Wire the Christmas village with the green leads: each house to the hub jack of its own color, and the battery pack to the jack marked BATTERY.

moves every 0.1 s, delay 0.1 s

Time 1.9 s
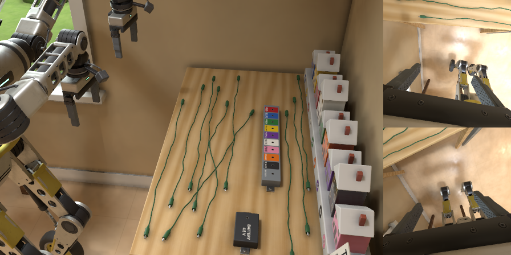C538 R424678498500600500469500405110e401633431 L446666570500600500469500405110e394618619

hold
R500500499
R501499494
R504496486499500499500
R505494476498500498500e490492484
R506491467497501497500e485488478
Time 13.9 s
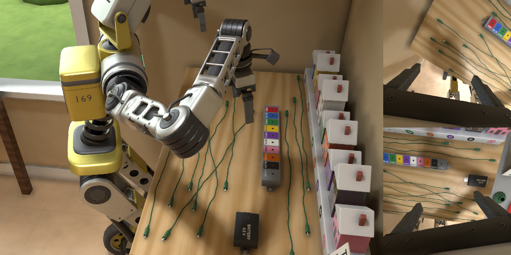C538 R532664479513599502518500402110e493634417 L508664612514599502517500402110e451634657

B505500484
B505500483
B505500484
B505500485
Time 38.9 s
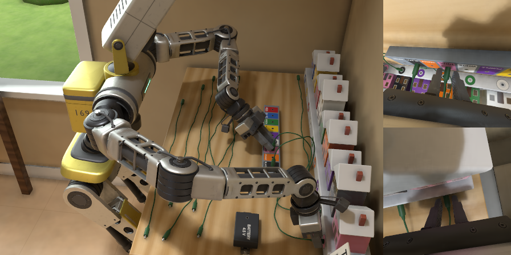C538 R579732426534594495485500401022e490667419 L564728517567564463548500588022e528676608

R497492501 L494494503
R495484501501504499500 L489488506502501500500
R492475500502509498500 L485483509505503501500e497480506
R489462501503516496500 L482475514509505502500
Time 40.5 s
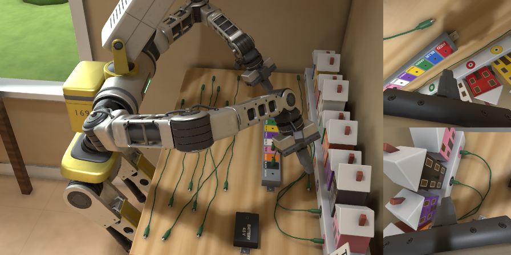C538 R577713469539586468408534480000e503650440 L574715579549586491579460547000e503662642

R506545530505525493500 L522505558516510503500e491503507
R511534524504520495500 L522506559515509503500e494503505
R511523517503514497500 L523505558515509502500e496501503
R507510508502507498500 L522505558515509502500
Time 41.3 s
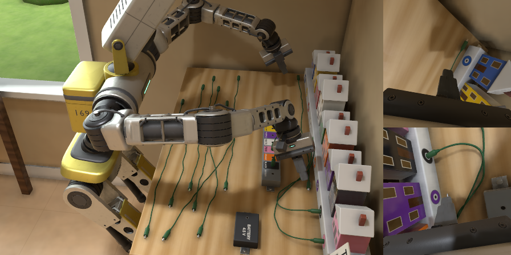C538 R582729480535585461410542511000e512660455 L593720625544588516589454507000e503664642

L532517539514509502500
L528517527512507502500
L521514515508505501500
L512508505504503500500
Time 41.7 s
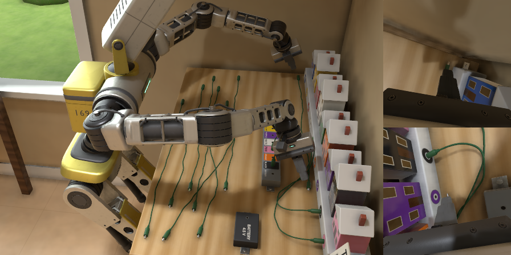C538 R582729480535585461410542511000e512660455 L605727640544586527590458489000e512667635

hold
hold
hold
R503503499500503500500 L501504500
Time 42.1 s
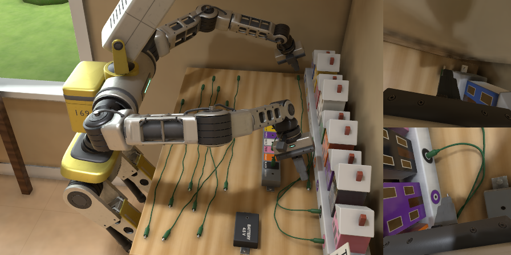C538 R582729480535585461410542511000e512660455 L607728641544585528590458487000e513668634

R505506499500505500500 L503508499
R507511499500506500500 L504514498
R508514499500507500500 L504515498
R506512499500506500500 L503513499
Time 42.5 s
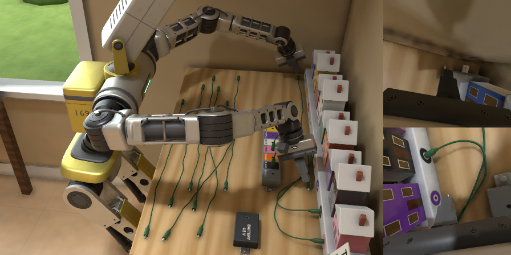C538 R584732479532585459411542518000e513664459 L609732640544585528590458487000e514670632

R503508500 L503508499
hold
R500502500 L500502500
R498502501 L498502500
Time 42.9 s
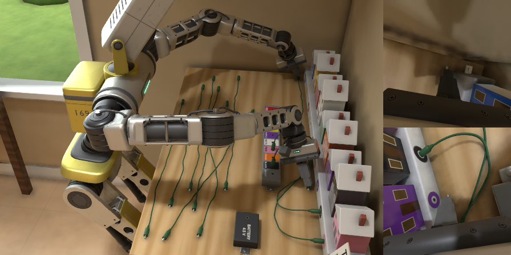C538 R585735479530585458412542521000e514666461 L609735640545585528589457487000e515671632

R496503501 L496503500
R493503502500500500500 L494504501
R490504502 L492504501
R491504502 L492504501
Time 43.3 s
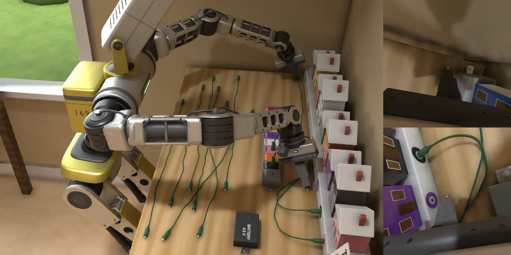C538 R583735480531585458412542521000e514665459 L608735640545585528589457487000e513671634

R494501501 L494503501
R497498501 L497500500501501501500
R498496501499499502533 L498497500502501502527
R499492501499496506500 L499492500506503504500
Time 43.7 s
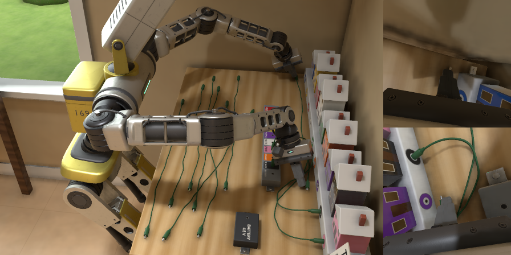C538 R581735481530585457412542521000e513664459 L605736640544585528590458486000e512670635

R499490502498493509500 L499489499510505507500e508489490
R500489502498491513500 L500488498515508511500e513489484
R500490503497489517500 L501488497518509513500
R501491503496488518500 L501490497520510514500
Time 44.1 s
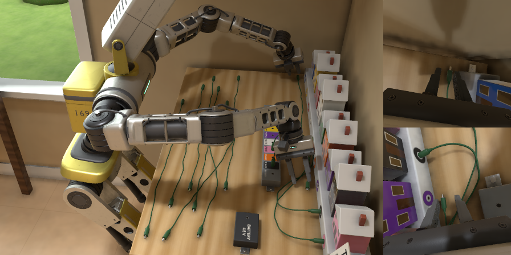C538 R580731481521588458404528510033e514664463 L605731640537584539592473471027e517667629

R501492504497488517500 L502490496519509513500
R501493503498490513500 L502492497515507510500e511504485
R501495502498493509500 L501495498510505507500
L500498499505503504500
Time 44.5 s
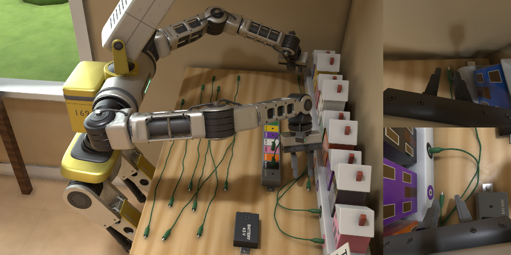C538 R581728483508590457400506494033e515667471 L606727638530578555590496457027e521667622

R501499501499499501500
hold
R500500500
hold
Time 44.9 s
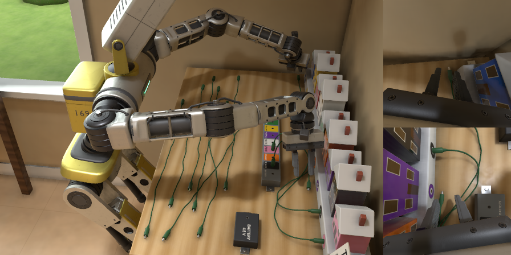C538 R581728483506590456400503492033e515667472 L606727638529577557589500455027e522667622

hold
R501500499501502497500 L500501501496498497500
R501501498502505493500 L500501502492495494500
R502501497503510487500 L501501502486492490500
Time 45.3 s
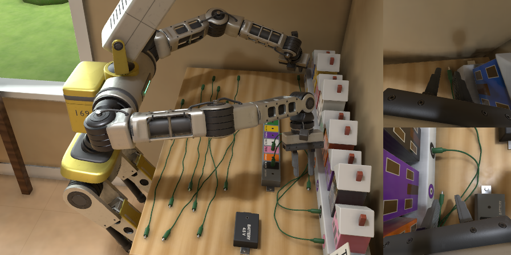C538 R581728482509590457400508496033e515666470 L606727639530579554591494458027e520667624

R503501496503513483500 L502502502481491487500
R503501495503514481500 L502503503479490485500
R503501496503513481467 L501502503479490485473
R503501497503511485500 L501501502483492488500
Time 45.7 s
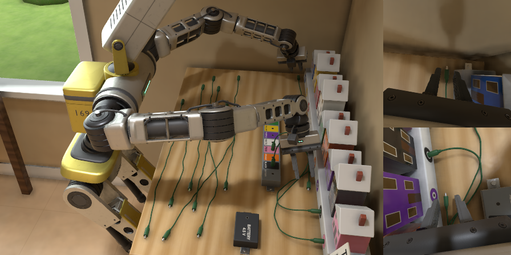C538 R582728481525587457407534515019e514662462 L607728640540585534591466477009e514668632

R502501498503508490500 L501501502489494492500
R501500498501504495500 L501501500495497496500
R500500499 L501500500498499499500
R500500500500500500500
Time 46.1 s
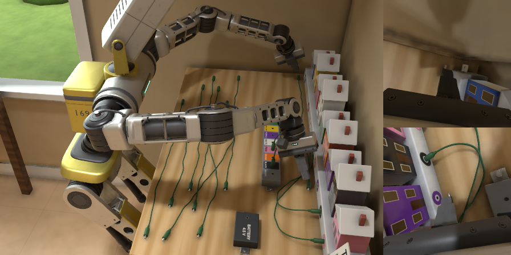C538 R583728480530585457412542522000e513662460 L607728640545585528589457486000e512669635

hold
L500501500
R502504500 L501504500
R503508499 L503508500
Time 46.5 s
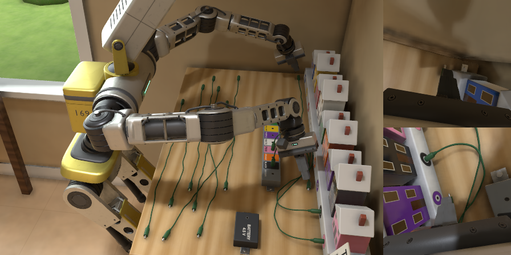C538 R583729480530585457412542522000e513662460 L607729640545585528589457487000e512669635

R505512499 L505514500
R505514499 L505516500
R504513500 L504513500
R502508500 L502508500500499500500
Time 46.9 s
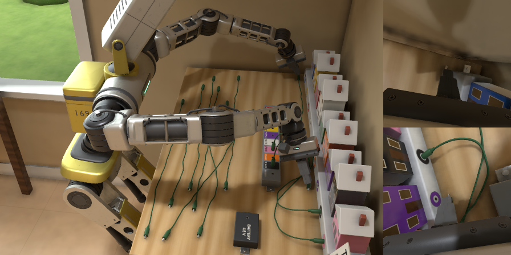C538 R585734480530585457412542522000e514666461 L609734640544585528590458487000e515672632

R501504500
hold
R498503500 L499503500
R495503501 L497503500
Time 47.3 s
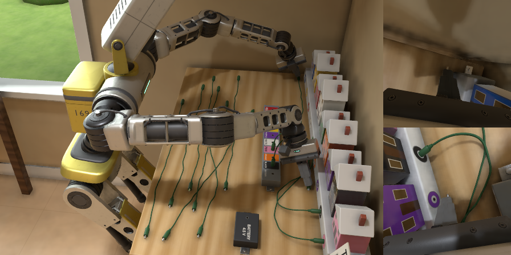C538 R585735480530585457412542522000e514666462 L609735640544585528590457488000e515672632

R493504501 L494504500
R491504502 L492504500
R491504502 L493504501
R494503501 L495503500
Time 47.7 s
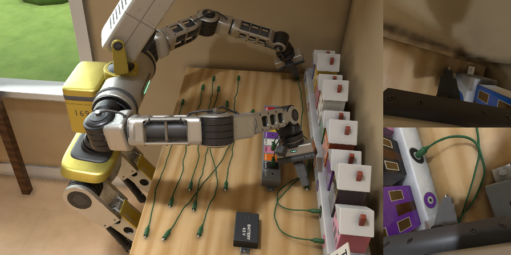C538 R582735480530585457412542522000e514665460 L607736640545585528590457488000e513672635

R497500500 L497500500501501501500
R498497500500498502535 L498497500502501502527
R498492501501494507500 L499492500506503504500
R499487502501489513500 L499489499510505507500
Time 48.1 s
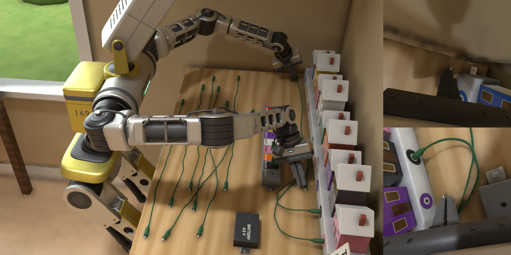C538 R581735481529586458411540520033e513664459 L606735640543585530590459485012e512671635

R500485504501485517500 L500489498515508511500
R501486505501483519500 L502489497518509513500
R501489504501485517500 L502488496519510514500
R500493503501489512500 L502489496519509514500
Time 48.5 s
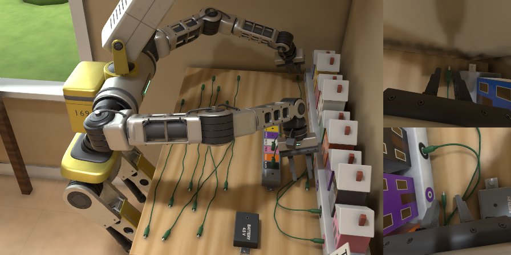C538 R581729482515592465401517501035e514664463 L606730640535583544592479467027e518668627

R500496502501494506500 L501492497515507511500
R500499501 L501495498510505507500
L501497500505503503500
L500499500502501501500
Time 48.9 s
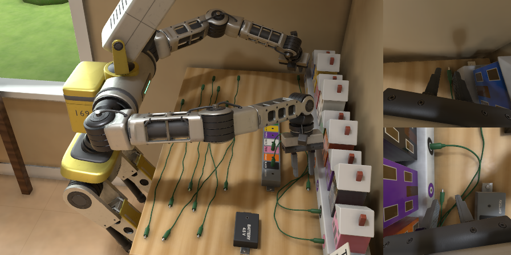C538 R581727483510594467401509493035e514665464 L606727638529577557590499456027e522668621

hold
hold
hold
R501500499499503497500 L501501500496498497500
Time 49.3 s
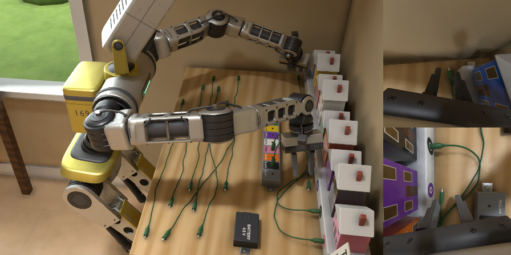C538 R581727483510594467401509493035e514665464 L606727638529576558590500456027e522668621

R501501498499506494500 L501501501491497494500
R502501497499509489500 L501502503485495490500
R503501496499512485500 L501502503481493487500
R504501495499514484500 L501502503479492486500
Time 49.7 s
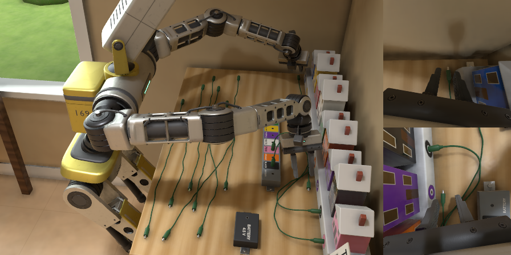C538 R581728482518591464402520503035e514663461 L607727639534582547591484462027e518668628

R503501495500513484465 L501502502479492486473
R503501497500510487500 L501502502483494489500
R502501498500507491500 L501501502489496492500e489500511
R501501499 L501501500494498496500
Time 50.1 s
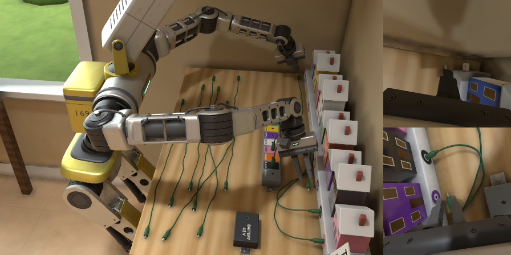C538 R583728480530586459410540519000e513661459 L607728640545585528589460479000e512669635

R500500499500501499500 L500500500
hold
hold
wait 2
R502504500 L502504500500499500500
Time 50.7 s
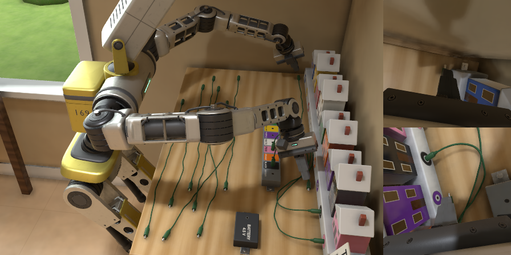C538 R583728480531585458412542521000e513661458 L607728640546585525589457482000e511669636

R503508499 L503508500500498500500
R505513499499501500500 L505514500500497500500
R505515499 L505515501500496500500
R504513499500500500500 L504513500500497500500
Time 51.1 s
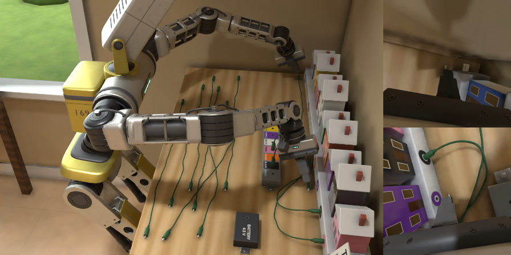C538 R585733480530585457412542521000e514665461 L609733640545585527589457486000e514671633

R503507499 L502508500500498500500
R501503500
L500502500
R498503501 L499502500
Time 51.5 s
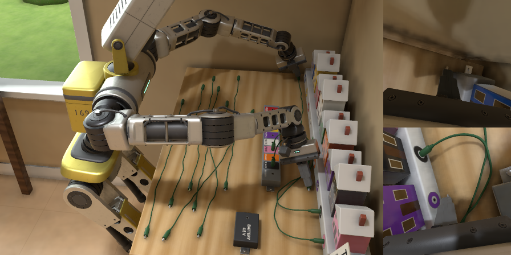C538 R585735479531585457412542521000e514666461 L609735640545585528589457487000e515672632

R495503501 L497503500
R492504502 L494503501
R491504502 L492504501
R492504502 L493504501
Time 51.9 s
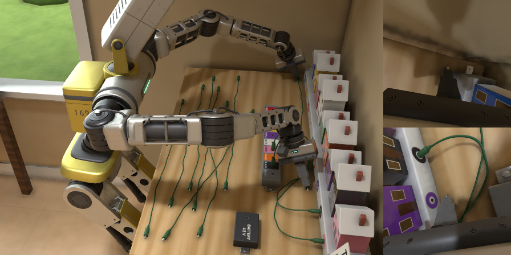C538 R583735480531585457412543521000e514665459 L608735640545585528589457487000e513672634

R494503501 L495503501
R496501501500499501500 L497500500
R498497501500498503535 L498497500502501502527
R499492501501494507500 L499492500506503505500
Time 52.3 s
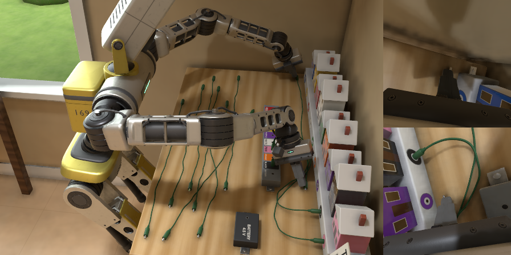C538 R581736481530585458411542520000e513664459 L606736641544585528590458487000e512671635

R499487502501490512500 L500488499511506507500
R500485503501485517500 L500488498515508510500
R500486505501482520500 L501489497518509513500
R501489505501485517500 L502489496519509514500
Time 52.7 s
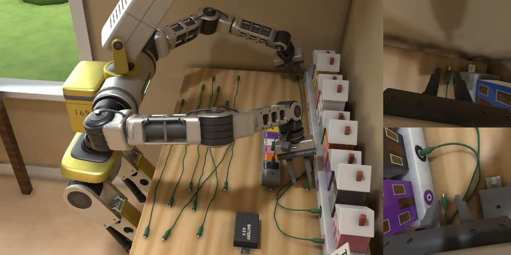C538 R581730482520591464403523505035e514664460 L605731640537584539592472472027e517669630

R501493503501490512500 L502490496519509514500
R500496502500494506500 L501492497515508511500
L501495498510505507500
L500497499505502503500
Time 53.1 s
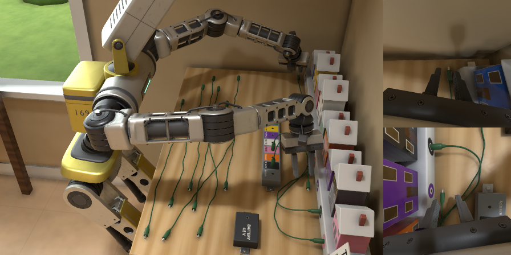C538 R581727483511594467401508491035e514664464 L606727639529578555590497457027e522668622

L500500499502501501500
L500500500
hold
R500500499500501499500
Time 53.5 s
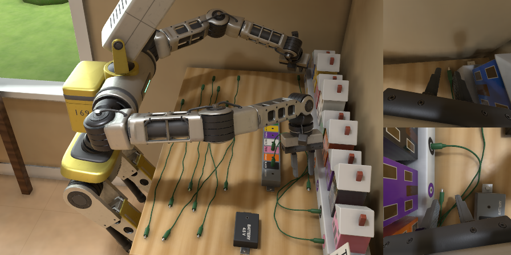C538 R581727483511594467401508491035e514664464 L606727638529577558590500456027e522667621

R501500499500503497500 L500501501496498497500
R502501498500505494500 L501501501491496494500
R502501497500509489500 L501501502486493490500
R503501496499512485500 L501502502481491487500
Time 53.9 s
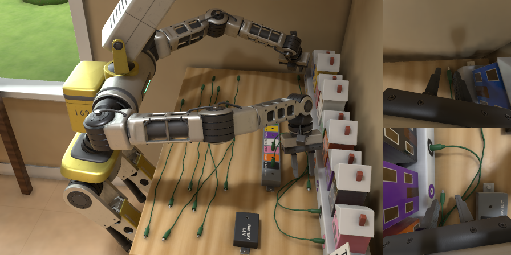C538 R581728482515593466401515497035e514663461 L607727639531580552591491460027e520668625

R503501495499514484500 L501502503479490485500
R503502496499514484465 L501502503479490486473
R503501496500511487500 L501502502484492489500
R502501498500507491500 L501501501489495492500
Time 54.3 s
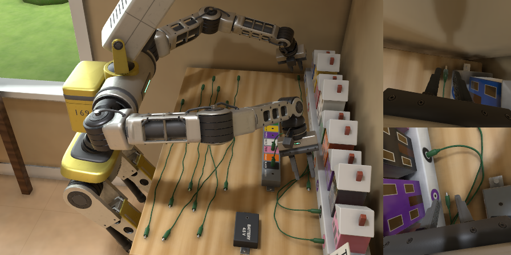C538 R582728480528587460408537515005e513661458 L607728640541585532591464480012e513669633

L501501500494497496500
R500500500500501499500
hold
hold
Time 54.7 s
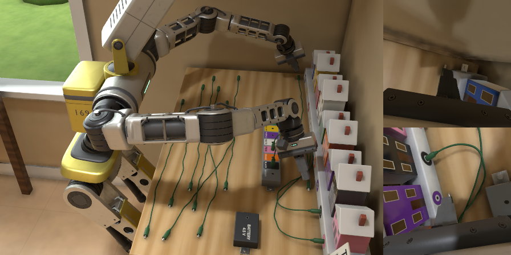C538 R583728480531585458411542519000e513661458 L607728640544585527590458487000e512670635

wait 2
R501503501500499502517 L500502499503500501517
R502506502500498504500 L501505498506500502500
R504510504501496506500 L503509496510500505500
R505512504501494507500 L504512496513499507500
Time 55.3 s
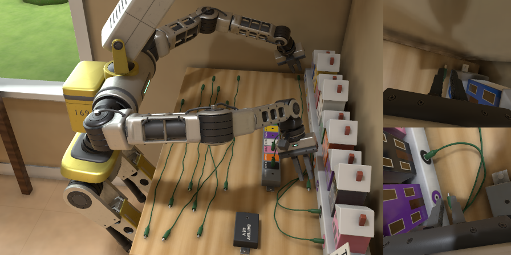C538 R583730481529587459409539518017e514663460 L607730639543584533590460484017e515670632

R505514503501494507500 L504513496512499506500
R504513503501496506500 L503513498510500505500
R503510501501498503500 L502509500506500503500
R503507500500499501500 L502507499503500502500
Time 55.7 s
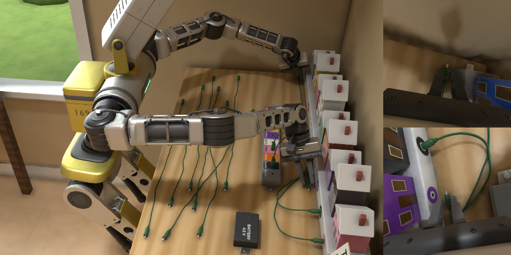C538 R585735482523590463405530512017e515668463 L609735638536581547593471479017e521672624

hold
R500501501500499501500
R498501500501497503500 L498501500502501502500
R496502501501495507500 L496501500504501505500
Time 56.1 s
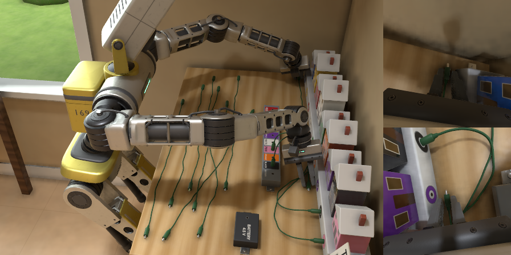C538 R586737482523590463405528510017e515669464 L609736638535581548594473478017e522673623

R495502500500494510500 L494501501506502508500
R494503501500492512500 L493502502507503510500
R493503501500491513500 L493502502508504511500
R492503501500491513500 L493502500508504510500
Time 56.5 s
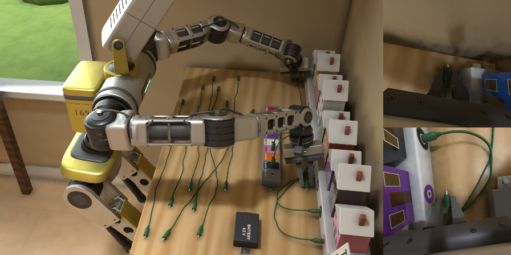C538 R584737482513593466401514500017e515671467 L607737638527579554595486473017e524673619

R493503501499493510500 L494502501507503508500
R495502501499495507500 L495502501505502506500
R497502500500497504500 L497501501502501504500
R499502500500499502500
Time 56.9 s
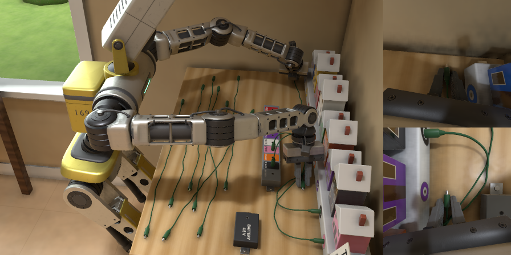C538 R581738483503594466400500490017e516673470 L605737639521577561595499468017e525674616

hold
L500501500500500500500
hold
R500502500500500500491 L500501500500500500483
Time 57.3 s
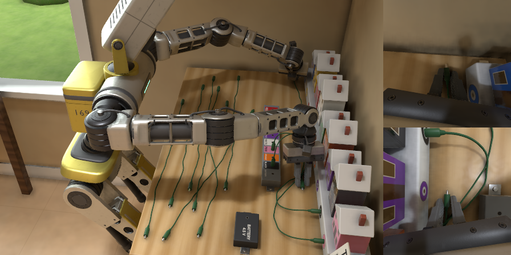C538 R581738483503594466400500490017e516673471 L604737639521577561595500468017e525674616

R500502500500500500491
R499502500500500500494
R499502500500500500494
R500502500500500500494
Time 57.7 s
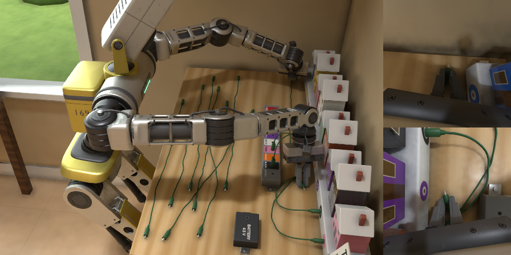C538 R581738483503594466400500490011e516673470 L604737639521577561595500468011e525674617

hold
hold
R498499500 L498498500
R496495501 L496495499e496491505
R494489503500498500500 L491487497497497498500
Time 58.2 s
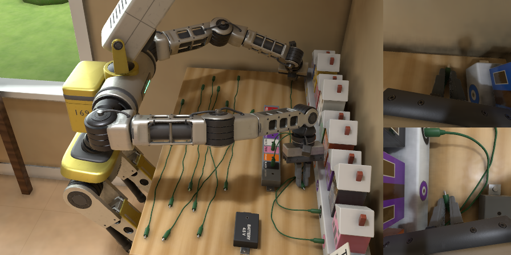C538 R581738483503594466401499490011e516672469 L604737639521577561595500468011e524672618

R492485505500495500500 L487480493493494496500
R490482505500490500500 L483476484488490492500
R490481504500486500500e496479482 L480475473484486490500
R493479501500484500500e494478482 L480476461482483489500
